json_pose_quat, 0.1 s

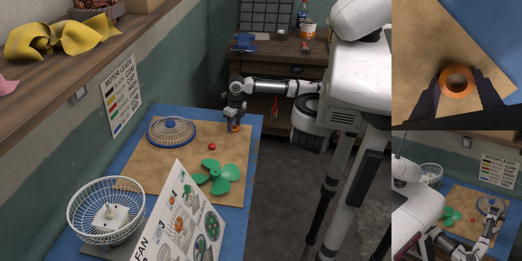R 558 -311 24, 0 0 -100, -38 -92 -1, 49. Base. Camera 284 803 850, 31 -74 -59, -93 -36 -3
{"arm": {"position": [0.558, -0.311, 0.024], "rotation": [0.002, -0.981, 0.194, -0.001], "gripper": 0.049}, "base": [0.000, 0.000, 0.000]}

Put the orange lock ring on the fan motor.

{"arm": {"position": [0.558, -0.310, 0.029], "rotation": [0.002, -0.981, 0.192, -0.001], "gripper": 0.039}}
